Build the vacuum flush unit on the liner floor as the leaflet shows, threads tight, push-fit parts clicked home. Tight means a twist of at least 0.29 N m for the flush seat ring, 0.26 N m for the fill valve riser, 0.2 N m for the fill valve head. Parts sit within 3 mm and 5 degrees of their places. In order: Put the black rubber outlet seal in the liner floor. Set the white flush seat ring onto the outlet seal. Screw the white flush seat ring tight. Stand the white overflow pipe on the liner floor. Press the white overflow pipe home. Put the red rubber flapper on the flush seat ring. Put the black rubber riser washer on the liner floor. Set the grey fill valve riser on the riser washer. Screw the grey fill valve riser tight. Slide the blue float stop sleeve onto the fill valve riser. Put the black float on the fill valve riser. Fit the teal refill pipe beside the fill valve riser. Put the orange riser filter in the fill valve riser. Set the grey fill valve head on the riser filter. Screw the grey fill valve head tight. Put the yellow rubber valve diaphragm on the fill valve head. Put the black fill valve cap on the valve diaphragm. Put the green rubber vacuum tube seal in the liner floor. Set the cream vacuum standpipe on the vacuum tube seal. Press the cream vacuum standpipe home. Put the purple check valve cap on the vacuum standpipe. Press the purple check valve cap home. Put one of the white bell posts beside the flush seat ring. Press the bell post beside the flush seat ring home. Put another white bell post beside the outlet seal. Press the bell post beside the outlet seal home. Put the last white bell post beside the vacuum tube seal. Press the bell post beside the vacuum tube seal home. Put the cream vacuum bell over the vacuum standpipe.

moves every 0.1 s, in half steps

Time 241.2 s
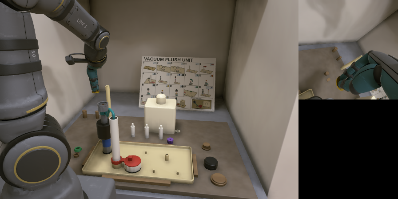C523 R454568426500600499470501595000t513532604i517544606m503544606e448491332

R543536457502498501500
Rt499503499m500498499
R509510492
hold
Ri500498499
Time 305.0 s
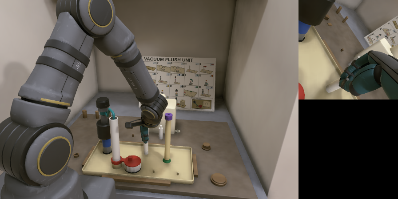C523 R496614418500600501483499599000t513533603i518545604m503546604e471504361

Rt501511496i499494498m500498499
Rt501512496
Ri499496499m500499500
Rt502511496i500496499
hold
Rt501509497i500498499
R500512500t501508498i500498500m500500501
R500500500500500500500t501506498i500499500
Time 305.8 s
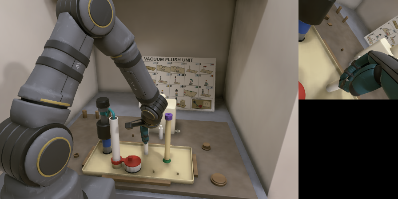C523 R496614418500600501483499599000t513532604i517544604m503545604e471504361

R500478500t500502499i500499500m501500500
R499456504500498500500t500499500i500500499m500500499
R499434523500484500500i500501500m500501499
R498424547500466500500t500499500i500502500m500501500
R499432580500444500500t500495500i500507501m500507501
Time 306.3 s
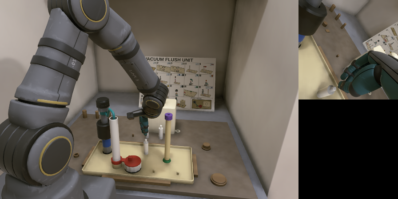C523 R496605421500600501474499597003t513530604i518545604m504547604e468501358

R499450608497428500500t500489500i500513501m500512501e510546563
R504482625497418500500i500512501m500511501e528582593
R505516629497412500500i500508501
R506542606497420500500t500497501i500504501m500503501
R505552579500436500500
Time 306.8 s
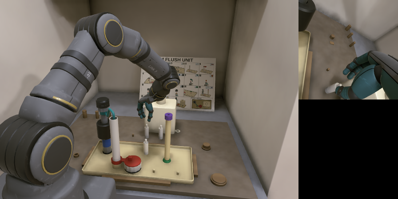C523 R497604443500600499430500571027t513519604i518559605m504559605e473516373

R503540547501458498500m500501500
R502524523
hold
R500502503
hold
hold
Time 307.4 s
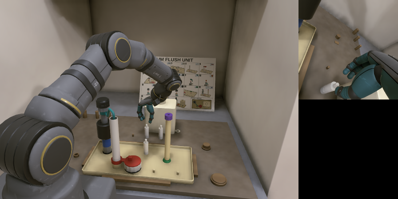C523 R497609447500600500421500561027t513519605i518559605m504559605e477526379

R501520498
R501542498502500501500
R501558498
R503560500t500505500i500497500m500498501
R503546500t500507500i500494500m500496501
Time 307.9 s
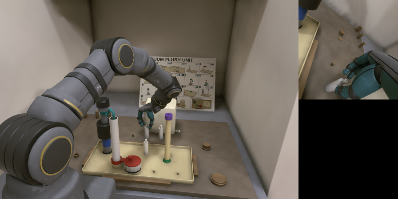C523 R497616447500600500421500561024t513521605i518558606m504559606e478529380

R500526500500500500500m500495500
Rt500506500i500494500m500494500
Rt500506500i500494500m500494500
R500502500t500502500i500494500m500494500
Rt500500499i500500499
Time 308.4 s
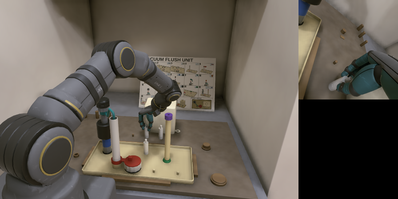C523 R497619447500600500421500561013t512525606i518551606m504551606e479531381

Rt501508498i500496499m500499499
Rt501513496i500495498m500499498
Ri500494498
R500496500m500497499
R500470500i499493498m500496499
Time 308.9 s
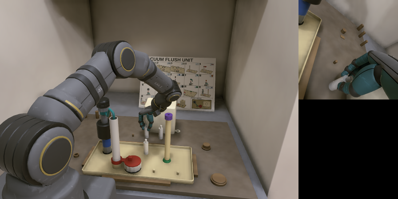C523 R497619447500600500421500561011t513528605i518551606m503552606e479531381

R501442496
R501420470500508500500
R502412437500516500500
R506408401500524500500
R509408375499528502500i499492497e461380411
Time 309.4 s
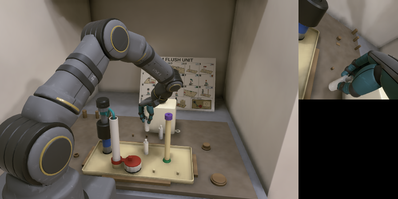C523 R498604438500600501426500567011t513528605i518551606m503552606e476519374

R513418358499532502500
R516438348499536502500
R520472343499536502500
R521508342499536502500
R521548349499534502500
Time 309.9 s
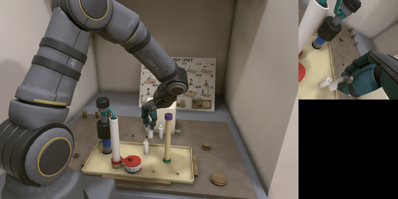C523 R501597410500600501442499582011t513528605i517551605m503551606e470501356

R518578362499530502500
R514592392497524500500
R508590424497518500500
R504566457
hold
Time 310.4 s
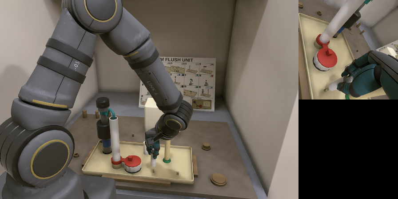C523 R503611393499600500454499589011t513528605i517551605m503551606e475501354

hold
hold
hold
hold
R501500498503502500500
R504504498506502499500
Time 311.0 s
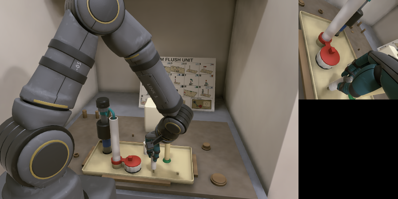C523 R503613392500600500455499589011t513528605i517551605m503551606e476502354

R504506498
R503510500504500501500
R501512498
R500512500
R500512500
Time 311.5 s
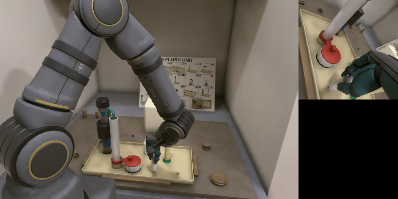C523 R504615392499600503455497589011t513528605i517551605m503551606e478503354

R500512500
R500512500
R500514500
hold
hold
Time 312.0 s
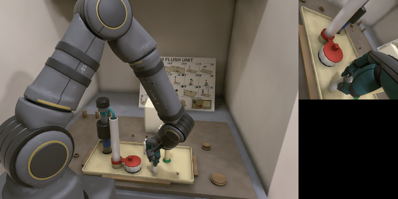C523 R504617392499600503455497589011t513528605i517551605m503551606e479505356

R502502501
hold
Rt500511497i500493498m500496498
hold
hold
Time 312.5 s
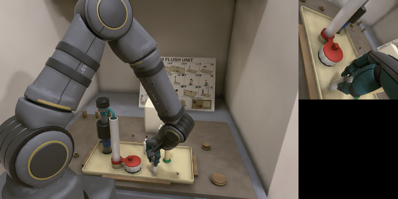C523 R504617392499600503455497589011t512528605i518551605m503551605e479505356

Rt500505499i500496499m500498499
Rt501500500i499500500m501500500
Rt500499500i500501500m500501500
Rt500499500i500502500m500502500
Rt500498500i500502500m500502500
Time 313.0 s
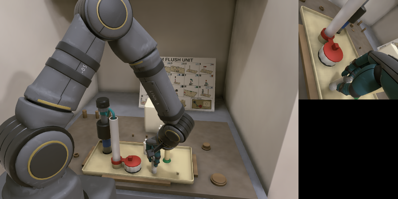C523 R504617392499600503455497589015t513526605i518553606m503553605e479505356

R500498500t500497500i500503500m500503500
R500484503497500500500t500496500i500504500m500504500
R499470504494500498500t500505500i500495500m500496500
R499470504t500507500
Ri500493500m500494500
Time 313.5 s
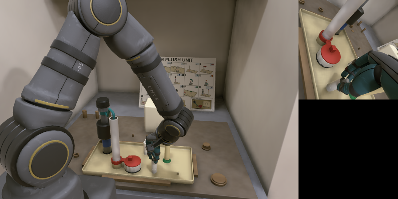C523 R504614392500600501455499589010t513528605i518551606m503551606e477503355

Rt500506498i500496498m500498499
Rt500502499i500498499m500498499
Rm500498500
hold
hold
R500504500
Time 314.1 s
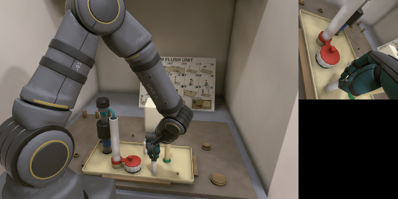C523 R504613392500600500455500589004t513531604i518548605m503548605e476502354

R500508500
R500512500
R502516501
R500518500
R500522500m500502501
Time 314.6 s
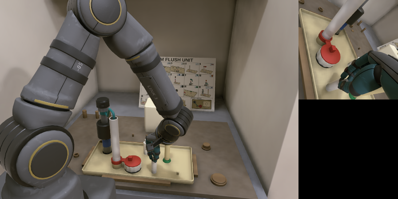C523 R504614392500600501455499589004t513530604i518548605m503546604e477503355

R500524500
hold
Rt500500501m500503503
Ri500501501
hold
Rm500504504
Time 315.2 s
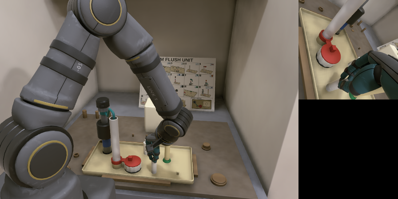C523 R504614392501600501455499589004t513531605i518548606m504547604e477503355

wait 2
R500512500m500505504
R500500500500500500500t500497500i500503500m500508504
R500478500t500495500i500506500m500511504
R501456498t500496500i500504500m500510504
R510438488500498500500t500493500i500506500m500515503
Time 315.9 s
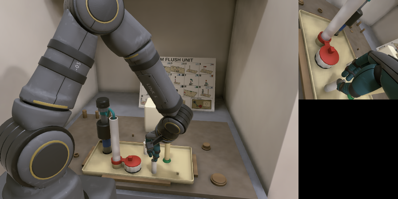C523 R504611392501600501455499589015t513527605i518553606m504556608e476502353

R519434477500494500500t500492500i500508500m500507499
R519450477i500506500m500503498
Rm500499498
Ri500501500
Rm500499499
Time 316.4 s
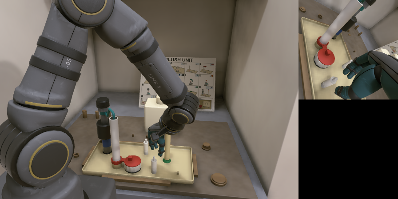C523 R506604389501600501453499588027t513519605i518559606m504560606e473498349

hold
R502500501
B500499500
B500491500
B500476500
B501459500
B501449500
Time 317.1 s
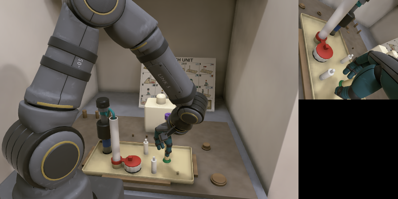C523 R511603388501600501453500588027t513519605i518559606m504559605e481498348

B501446500
B501452500
B501465500
B500482500
hold
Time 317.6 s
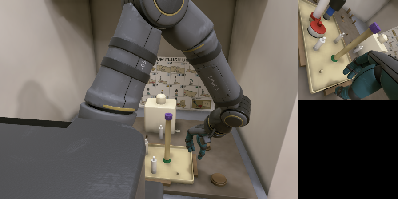C523 R536604386500600501453499588027t513519605i518559606m504559605e502498345

hold
hold
hold
hold
hold
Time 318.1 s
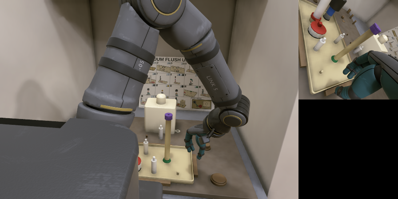C523 R535604385501600501453499588027t513519605i518559606m504559605e501498345

R500494534500494500500
R501488568500488500500
R493478613499476502500
R481470643499466502500
R462468660500456500500
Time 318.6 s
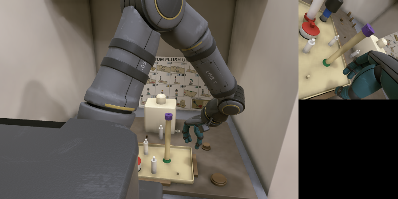C523 R535602395500600501447500585027t513519605i518559606m504559605e502501350

R444470666500450500500
R428484666500444500500
R418502663500440500500
R411526655500440500500
R414546642500442500500
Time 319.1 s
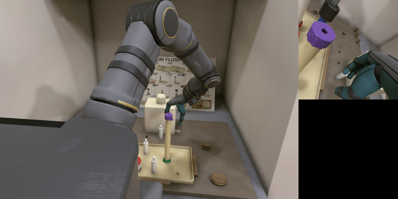C523 R522599429500600500419500558027t513519605i518559606m504559605e502511365

R430558613500448500500
R447560583500458500500
R468544549503472500500
hold
hold
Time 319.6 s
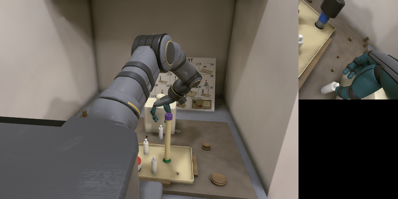C523 R512608445500600499406500535027t513519605i518559606m504559605e503527377

hold
hold
R502500501500500500500
hold
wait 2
R501522498
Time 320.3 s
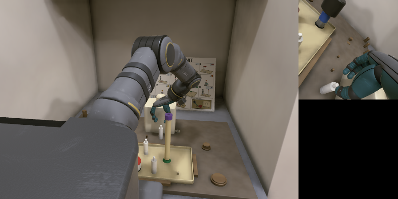C523 R512608445500600500406500535027t513519605i518559606m504559605e503527378

R504542498
R504560498e503534515
R503560500t500504500i500496500m500498500
R501546498t500506500i500494500m500495500
Ri500494500
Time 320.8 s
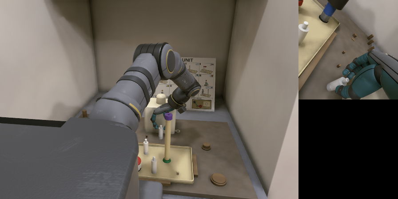C523 R512617445500600500406500535022t513522605i518556606m504557605e504533380

Rt500505500i500494500m500495500
Rt500505500i500494500m500495500
Rt500505500i500494500m500495500
Rt500500499i500499499m500495500
Rt500505498i500496498m500500499
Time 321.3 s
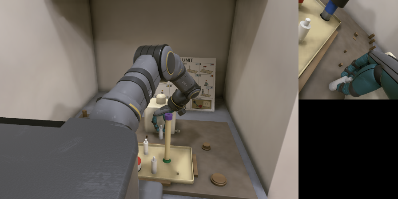C523 R512619445500600500406500535013t513525605i518550606m504551606e504533380

Rt501510497i500494498m500499499
Rt501512497
R500496500t501510497i499494498m500498499
R500472500t501509498
R503446497t501507498i499494498
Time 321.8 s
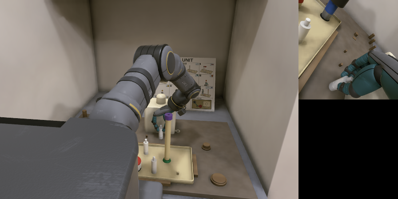C523 R512618445500600500406500535011t513527604i518550606m504552605e504533380

R515438479500504500500
R532446454500510500500
R559458422500516500500
R578464396500522500500
R593468374500526500500t501509498
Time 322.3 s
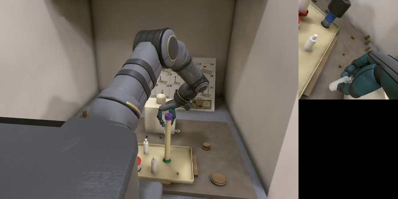C523 R519609436500600500409500541011t513527604i518550606m504552605e505522373

R593470362499528502500t501510497i499493498m500497499
R585476352499530502500
R570482348499532502500e506440430
R538490353498532499500
R505500362498532499500
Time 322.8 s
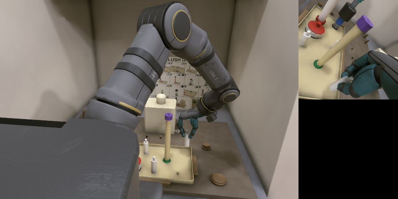C523 R534604409500600501418500558011t512527604i517550606m503552605e508510360

R467512380498530499500
R439526398499528502500
R434540425499522502500
R441550452499516502500
R463540475
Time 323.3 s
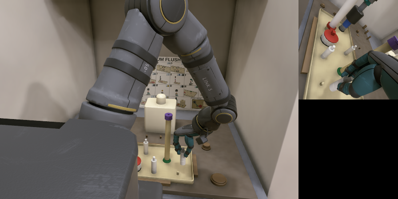C523 R526609391500600501429500571011t512527604i517550606m503552605e503502351

R482526488t501508498i500493498
Rt501507498i500494498
hold
hold
Rm500498499
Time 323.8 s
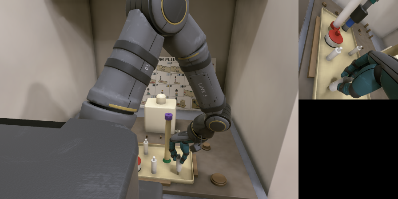C523 R523612389500600500431500572011t512527604i518550606m503552605e504502351

hold
R500502503500500503500
R500506503499500504500
R500510503499500507500
R500512503499500504500
R499512502
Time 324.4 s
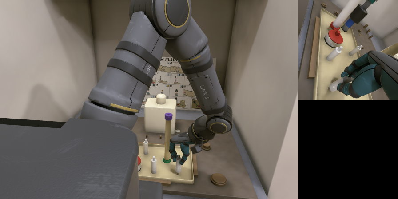C523 R523614389497600500431498572011t512527604i518550606m503552605e505503352

R500512500
R500512500
R500512500
R500512500
R502512501
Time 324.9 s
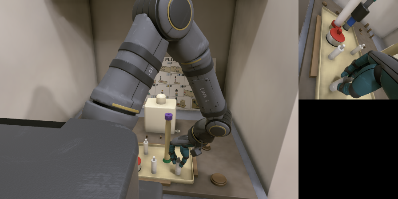C523 R523616389497600500431498572011t512527604i518550606m503552605e506504353

hold
hold
R500502500
hold
hold
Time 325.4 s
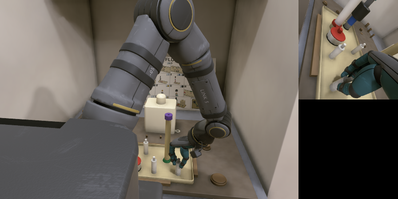C523 R523617389497600500431498572011t512527604i518550606m503552605e507505354

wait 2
Rt501506499i500496499
Rt500502500i500499500m500499500
Rt500499500i500501500m500501500
Rt500499500i500501500m500502500
Rt500498500i500502500m500502500
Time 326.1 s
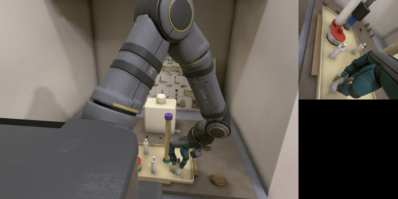C523 R523617389497600500431498572014t512525605i518551606m503553605e507505354

R502498501t500498500i500503500m500503500
R502482501500500497500t500496500i500504500m500503500
R502468501501500496500t501505499i500496499m500497500
R500468503t501507499
R500478503501500496500t501506500m500495500
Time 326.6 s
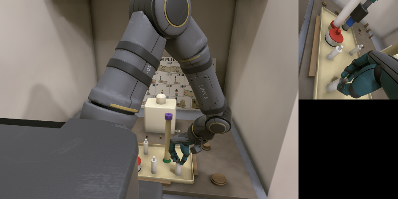C523 R524613389499600500431499572010t513528604i518549605m503552605e505503352

Rt500502500i500499500
Rt500503499i500498499
Rt500501500i500499500m500498500
R500500500t500503499i500498500m500499500
R500502500t501508498i499495499m500497499
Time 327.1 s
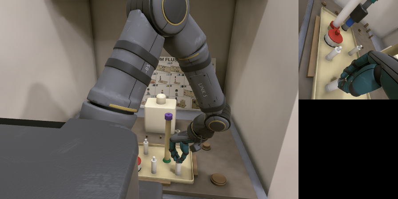C523 R524613389500600500431500572004t513531604i518547605m503549605e504502351

R500506500t500500501i500500501m500499500
R500510500t500501500i500499500
R502512501t500505498i500496498m501498499
R502514501t500503499i500498499
R502518501t500501500m500498500
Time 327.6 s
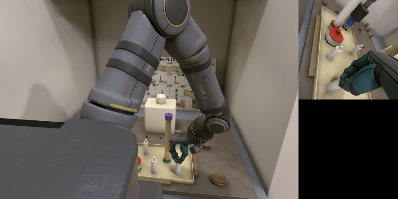C523 R524614389500600500431500572000t513533604i518544604m504548604e505503352

R500520500t500502499
R502524501t500504499
Rt500504499i500501501
Rt500505499i500501501
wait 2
Rt500504499i500502501
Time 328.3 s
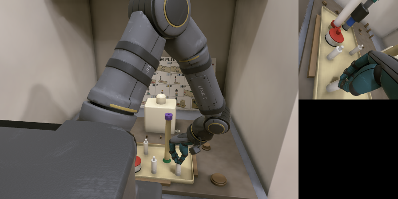C523 R523614389500600501431499572000t513532604i518542604m503546604e505503352

R503516500t500502499i500503501m500501501
R502506501500500500500
R500488500t500501500i500502501
R500466500t500500501i500499500m500499500
R507432498500506500500t500498500i500501500m500501500
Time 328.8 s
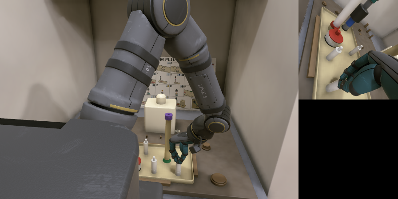C523 R523612389500600501431500572002t513530605i518544604m503546604e504503351

R515394491500514500500t500498500i500501500m500502500
R530366489500532500500t500496500i500506500m500505500
R544348490500556500500t500490500i500513501m500511501
R550346505500576500500t500486500i500518501m500515501
R548356529500592500500t500483500i500520501m500518501
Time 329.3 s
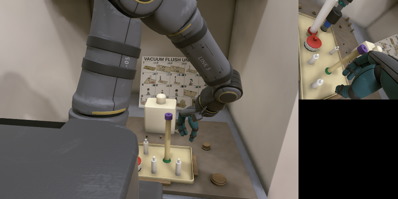C523 R530587388501600500454500589028t513519605i518559605m503560605e493493336

R537378562500602503500t500486500i500516501m500514500
R522404596500608503500i500509500m500509500
R507430617502606501500i500504500
R494454627502596501500
R486472631503586500500
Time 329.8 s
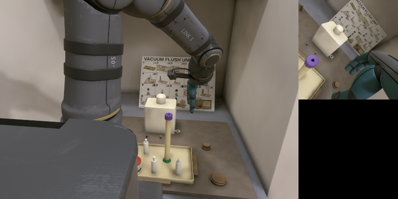C523 R533572406500600498518502598051t513508604i518571605m503571605e484491327

R479486630503578500500
R472496632504572498500
R466502635504570498500
R460512646504574498500e491528615
R454520659504580498500
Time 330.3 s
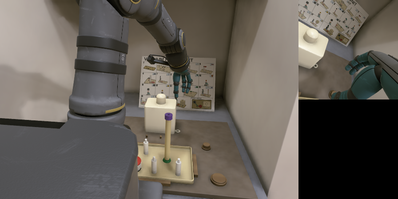C523 R527571430499600499560502580051t513508604i518571605m503572605e486493340

R450528668503586497500
R446534673503590497500
R446540657501588496500
R448544639501582496500
R452544616503576497500
